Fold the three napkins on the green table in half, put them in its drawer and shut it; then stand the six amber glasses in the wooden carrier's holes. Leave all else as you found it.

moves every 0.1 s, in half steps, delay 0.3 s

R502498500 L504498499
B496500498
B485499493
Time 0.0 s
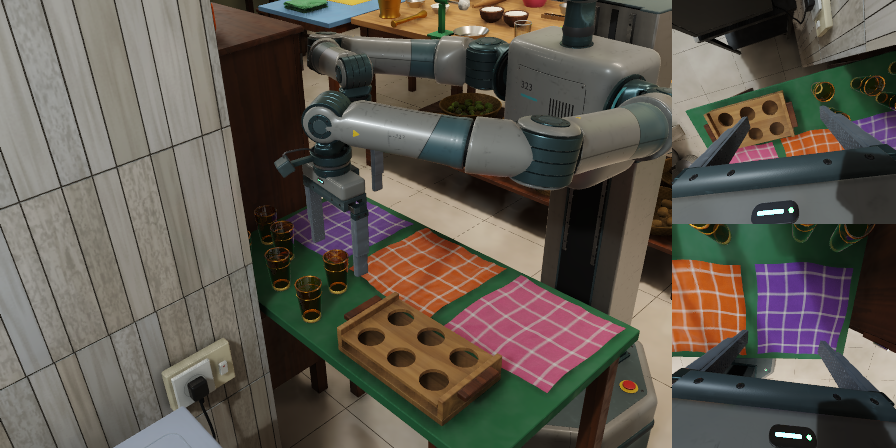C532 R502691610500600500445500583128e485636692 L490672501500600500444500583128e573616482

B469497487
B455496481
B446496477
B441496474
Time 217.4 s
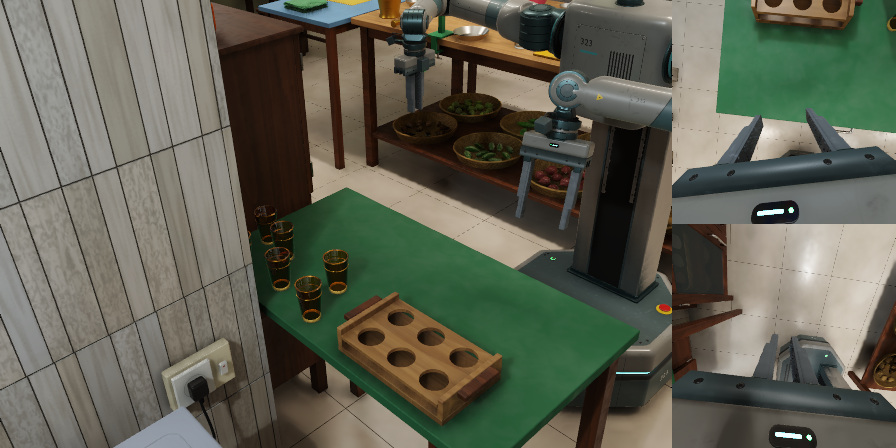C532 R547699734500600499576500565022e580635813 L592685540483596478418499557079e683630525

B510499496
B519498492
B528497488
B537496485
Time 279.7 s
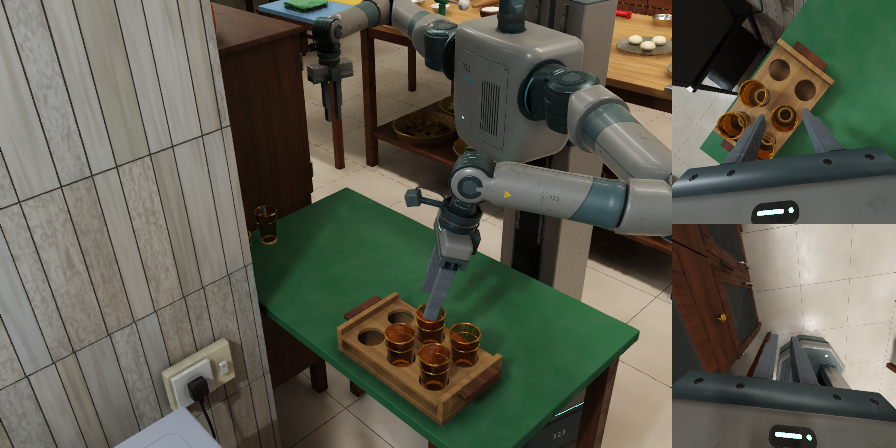C532 R484699726500600500590500543022e536636793 L530696492474597502506500600067e630641474

L441476544500476500500
L428480553500474500500
L421486562500476500500
L418494569500478500500e383502503
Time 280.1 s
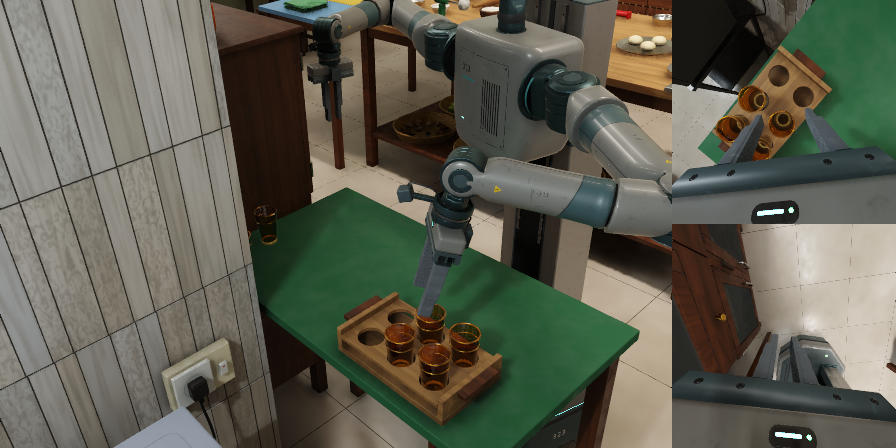C532 R484699726500600500590500543022e536636793 L524693496474597500498500600076e622641474

L417496573500480500503e382500507
L417498573500482502500
L419498575500482502500
L419498575500484500500
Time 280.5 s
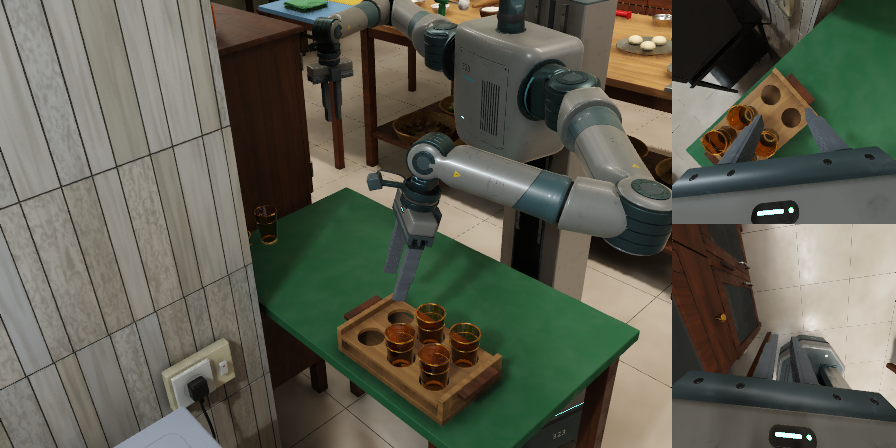C532 R484699726500600500590500543022e536636793 L510692507475597496484500599076e605642474

L419498577500484500500
L419498579500484500500
L421498579500484502500
L421498579500484502500
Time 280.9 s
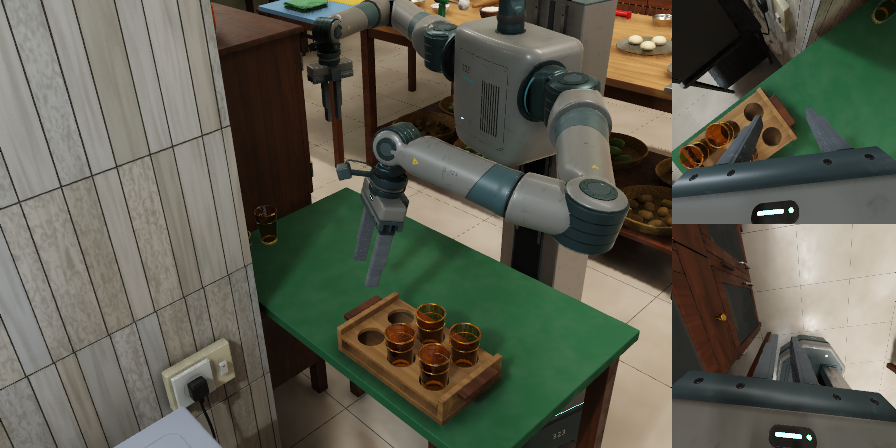C532 R484699726500600500590500543022e536636793 L496692519475597494475500597079e586642477

L423498578500484502500
L421498577500484500500e390492556
L421498579500484500500
L421498577500482500500
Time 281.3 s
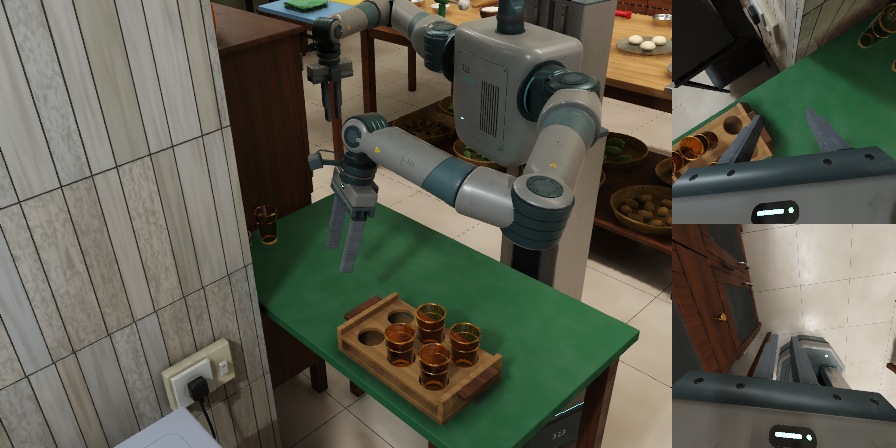C532 R484699726500600500590500543022e536636793 L485692530476597492467500595079e568643484

L423498576500482502500
L423498576500482502500
L421498577500484502500
L421498577500484502500
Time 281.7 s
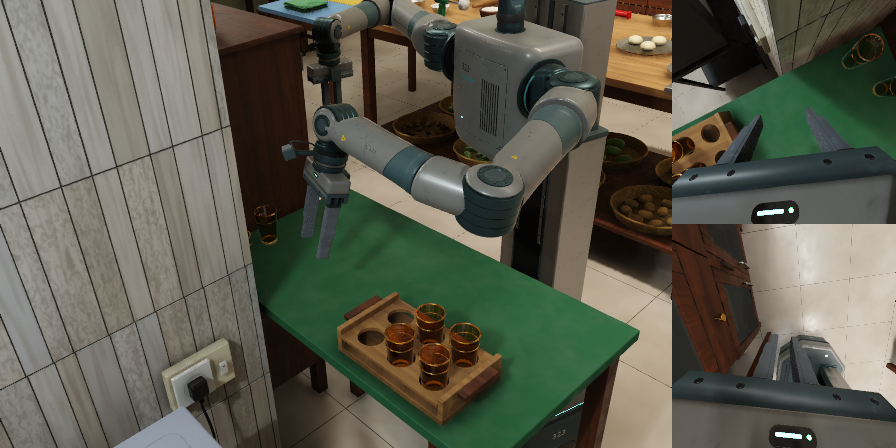C532 R484700726500600500590500543022e537636793 L473692542477597490458500591079e551641494

L419498575500482502500
L419498573500482502500
L418500571500480502500e419488595
L416500569498480502500
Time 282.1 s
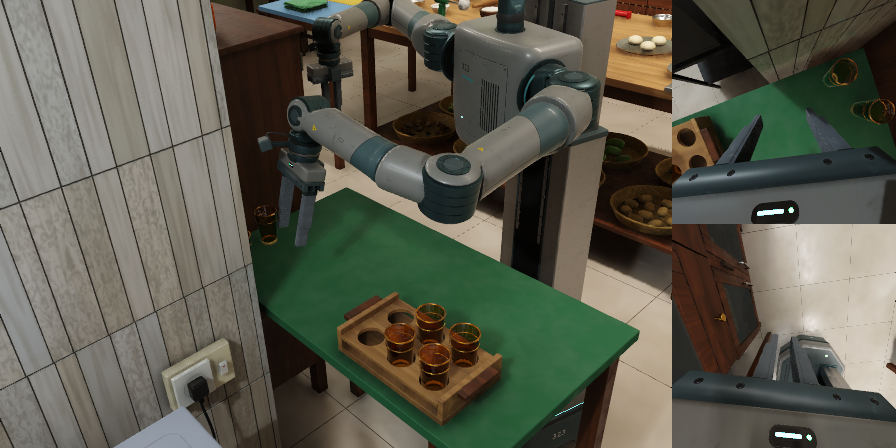C532 R484699726500600500590500543022e537636793 L458692556478597487449500586079e537641507

L414500567498480502500
L413506563500482502500
L415516557500486502500
L425540542500490502500
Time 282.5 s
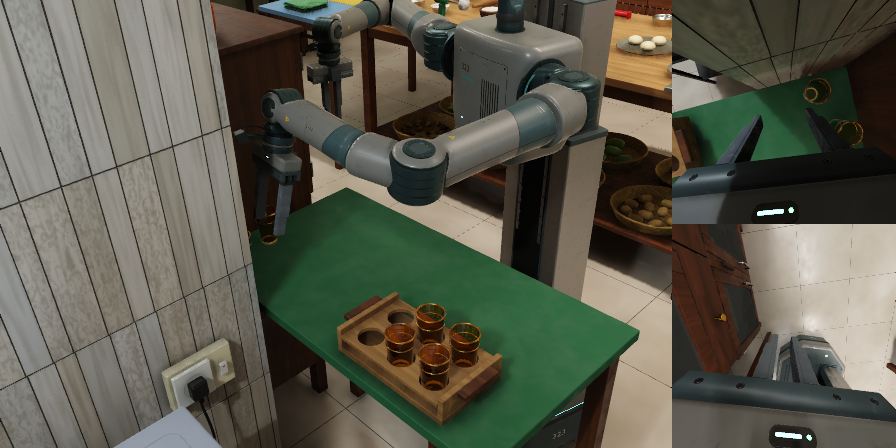C532 R484699726500600500590500543022e537636793 L446692566480597485441500581079e525639522

L437564526
L455576510
L469578498
L483564492
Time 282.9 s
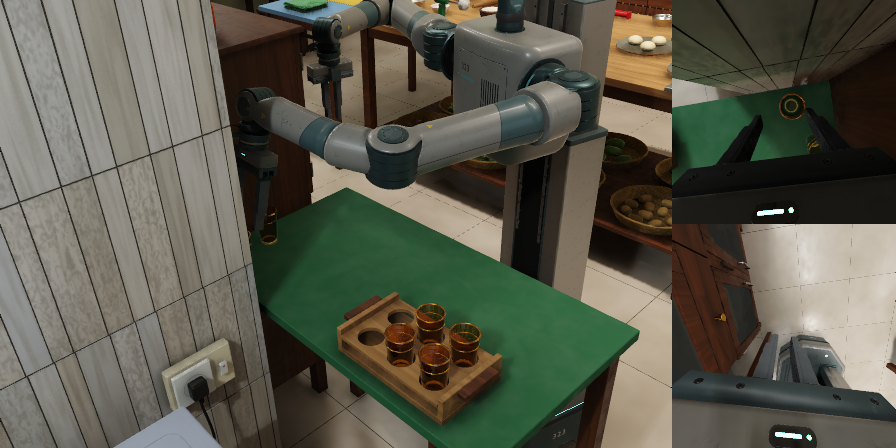C532 R484700726500600499590500543022e536636793 L434697574481597484435500576079e517641537

L491548491
L497528494
Le497500504
hold
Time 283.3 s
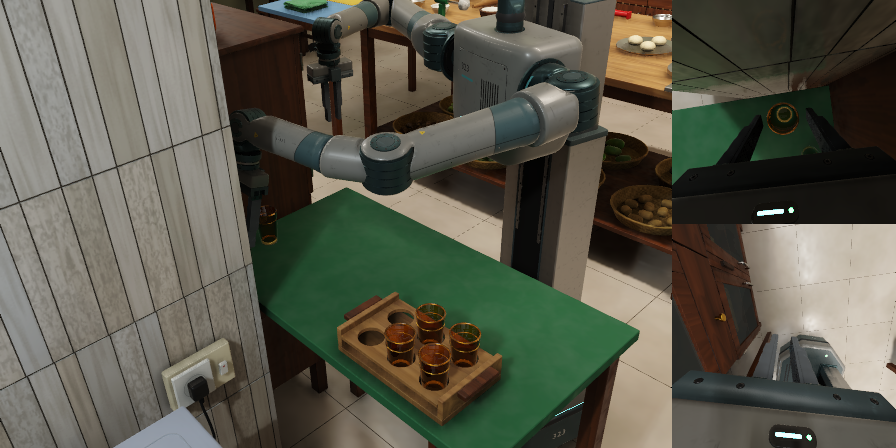C532 R484699726500600499590500543022e537636793 L429708573481597484435500576079e516647540

hold
hold
hold
hold
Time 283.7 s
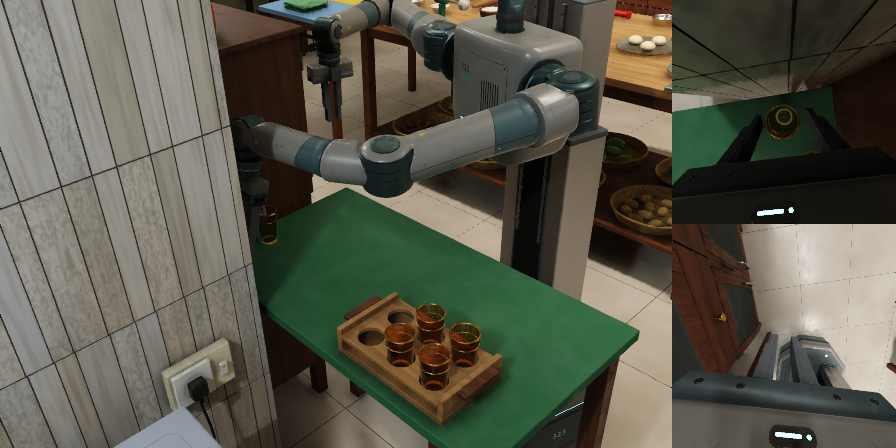C532 R484699726500600499590500543022e537636793 L429710573480597483435500576079e516647540

hold
L504498498
hold
hold
L504496498
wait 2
